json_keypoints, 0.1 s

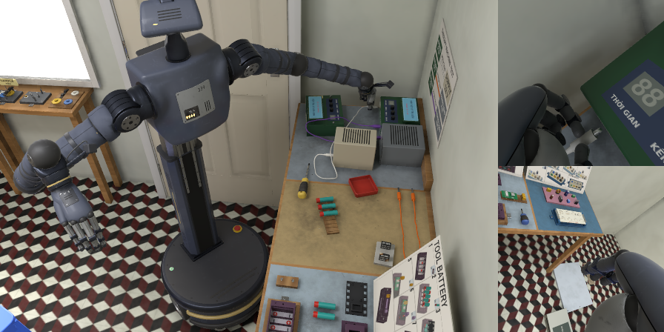R 378 -474 426, 0 0 -100, 100 0 0, 96, tips 15 -12 123, 21 106 124, 4 106 125, -13 107 122, -28 104 102. L 138 851 29, 13 0 -99, 59 -81 7, 1, tips 17 -35 107, 20 -56 108, 7 -45 62, -10 -43 56, -22 -42 50. Base. Camera 1248 -531 1311, -62 39 -68, 59 81 -7
{"right": {"points": [378.5, -473.8, 546.0, 320.4, -473.8, 426.1, 436.4, -473.7, 426.0], "thumb": [14.9, -12.0, 123.1], "index": [21.1, 105.7, 124.2], "middle": [3.9, 106.3, 125.3], "ring": [-12.5, 106.7, 121.6], "little": [-28.2, 104.4, 102.2]}, "left": {"points": [122.3, 850.8, 147.6, 144.0, 842.8, 29.4, 131.9, 859.6, 27.9], "thumb": [16.6, -34.6, 107.0], "index": [19.7, -55.6, 108.0], "middle": [6.6, -45.1, 62.5], "ring": [-10.2, -42.8, 55.6], "little": [-22.0, -41.6, 50.5]}, "base": [0.0, 0.0, 0.000]}

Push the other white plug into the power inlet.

{"right": {"points": [378.6, -473.7, 546.1, 320.6, -473.6, 426.1, 436.6, -473.6, 426.1]}, "left": {"points": [123.0, 852.7, 148.7, 143.1, 844.1, 30.3, 130.8, 859.8, 28.8], "thumb": [17.3, -41.2, 104.5], "index": [20.6, -47.5, 102.8], "middle": [6.6, -44.8, 63.2], "ring": [-10.6, -42.2, 56.2], "little": [-21.6, -41.6, 50.4]}, "base": [0.1, 0.0, 0.000]}
